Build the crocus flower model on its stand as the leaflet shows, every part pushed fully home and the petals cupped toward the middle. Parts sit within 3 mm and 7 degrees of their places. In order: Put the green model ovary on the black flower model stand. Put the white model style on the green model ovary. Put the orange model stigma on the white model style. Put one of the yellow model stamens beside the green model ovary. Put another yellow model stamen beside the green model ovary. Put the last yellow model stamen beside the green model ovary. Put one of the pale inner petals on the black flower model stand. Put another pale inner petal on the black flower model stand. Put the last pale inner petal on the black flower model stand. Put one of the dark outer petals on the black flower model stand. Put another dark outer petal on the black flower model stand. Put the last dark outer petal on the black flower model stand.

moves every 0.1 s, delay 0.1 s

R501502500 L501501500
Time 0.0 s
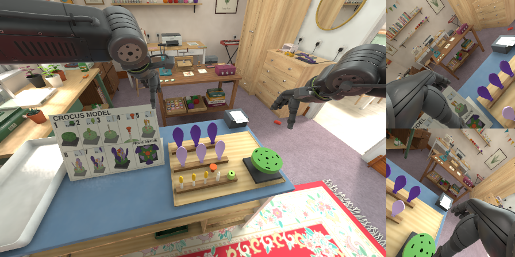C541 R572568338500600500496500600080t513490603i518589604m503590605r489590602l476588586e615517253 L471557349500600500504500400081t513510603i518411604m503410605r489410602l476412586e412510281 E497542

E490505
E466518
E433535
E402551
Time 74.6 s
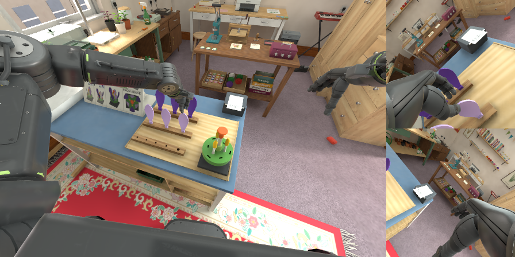C550 R590565325500600500513500599080t513490603i518589604m503590605r489590602l476588586e617513233 L491607361496599487464487408018t513476604i520445605m506445606r491466555l482467550e420537312 E507552

hold
L500510498499500500500e502498500
L499519496e504502502
L499526495
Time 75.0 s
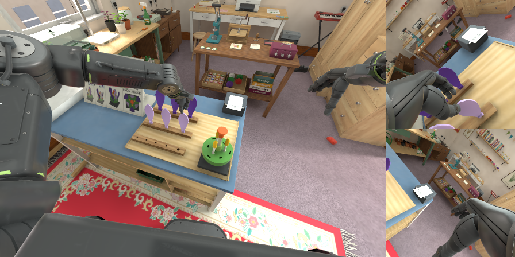C550 R590565325500600500513500599080t513490603i518589604m503590605r489590602l476588586e617513233 L491608361495599488464487408018t513476604i520445605m506445606r491466555l482467550e421537312 E507552

L498528495
L498528495
L498525496t500498500i500502500m500504499
L499518497t500496500i500505500m500506499
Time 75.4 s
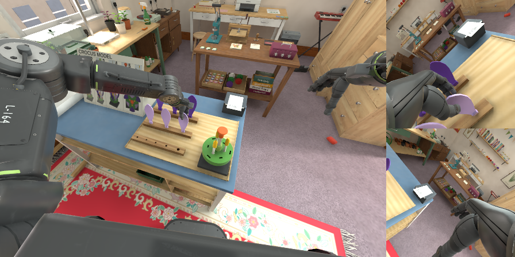C550 R590565325500600500513500599080t513490603i518589604m503590605r489590602l476588586e617513233 L490617359495599487464486408018t513476604i520445605m506445606r491466555l482467550e422541313 E507552

L499510498t500496500
Lt500496500i500505500m500505500
Lt500496500i500505500m500505500
Lt500496500i500505500m500505500
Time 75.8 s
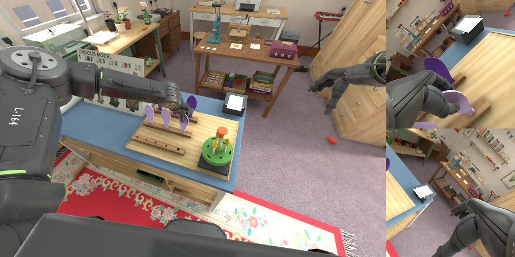C550 R590565325500600500513500599080t513490603i518589604m503590605r489590602l476588586e617513233 L490622359495599487464486408009t513472604i520450605m506451605r491466555l482467550e422543314 E507552

L499501499t500496500i500505500m500505500
Lt500496500i500505500m500504500
L499499499t500498499i500501499m499501499
L499490499t501491497i499504498m499503498r500500499l500500499
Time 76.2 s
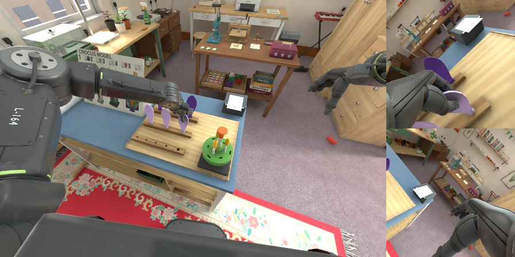C550 R590565325500600500513500599080t513490603i518589604m503590605r489590602l476588586e617513233 L490622359495599487464486408001t513469605i520455606m506456606r491466555l482467550e422544314 E507552

L499481499t502484494i498506497m499506496r500500497l501500498
L499474499t502482493i498507497m499508496e498479495
L500474499i498509496l501499498
L500482499m499509495r500500498l501500498
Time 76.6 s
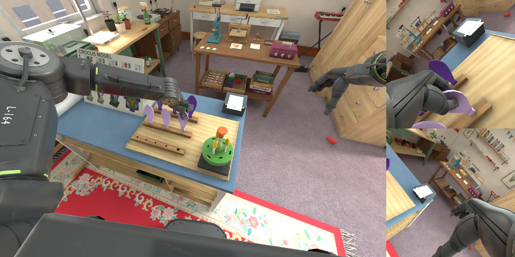C550 R590565325500600500513500599080t513490603i518589604m503590605r489590602l476588586e617513233 L490616359495599487464486408000t513467604i520455605m505456605r491466553l482467548e421540313 E507552

Lr500500498
L499498499r500500498l500500498
L499500499
Lm501508496r500500498l500500498
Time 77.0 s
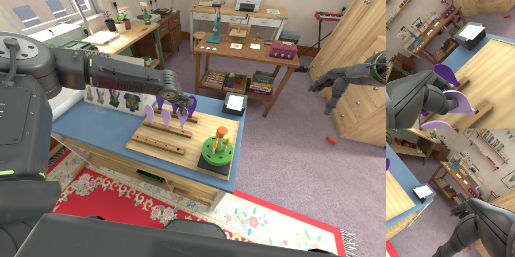C550 R590565325500600500513500599080t513490603i518589604m503590605r489590602l476588586e617513233 L490611359495599487464486408000t513467604i520456605m503457605r492466551l482467546e421537312 E507552

L501499498
L510493494500502500500
L521485489500504500500t501484493r500499498l500499499
L535480481500510500500
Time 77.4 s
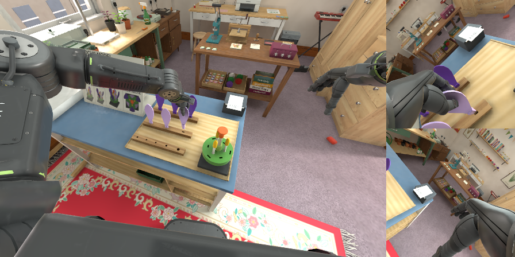C550 R590565325500600500513500599080t513490603i518589604m503590605r489590602l476588586e617513233 L492610358495599487463486408000t513467604i520456605m504457605r492467549l482467544e421537312 E507552

L546478475500514499500e523484503
L553478472501519499500e528485504
L556480471501520499500e532486504
L556482470500521499500e534489504
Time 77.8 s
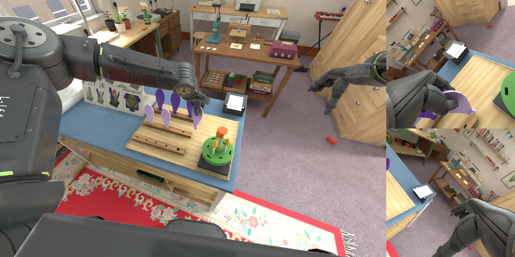C550 R590565325500600500513500599080t513490603i518589604m503590605r489590602l476588586e616513233 L508602349493599489447487416000t512467604i520456605m504457605r492466548l482466543e429533314 E507552

L556484469500521499500e535491503
L554489466500521498500e535494502
L550496464500520498500
L537505466500515499500
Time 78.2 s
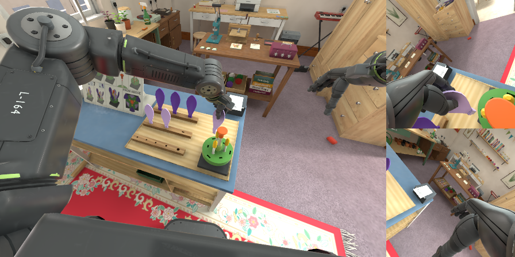C550 R590565325500600500513500599080t513490603i518589604m503590605r489590602l476588586e616513233 L528597338491599491427487432000t512467604i520456605m504457605r492466548l482466543e442530315 E507552

L523512471500510499500
L510512481500505499500
hold
hold
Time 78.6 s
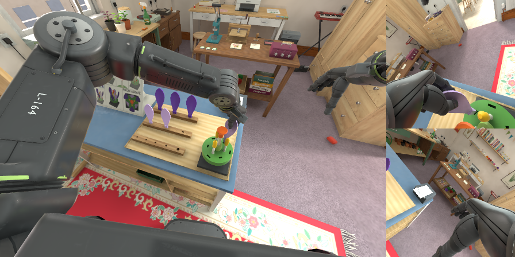C550 R590565325500600500513500599080t513490603i518589604m503590605r489590602l476588586e616513233 L536599329491599492420488442000t512467604i520456605m504457605r492466548l482466543e449532316 E507552

hold
hold
L499502500
L498503500
L498504500501500500500
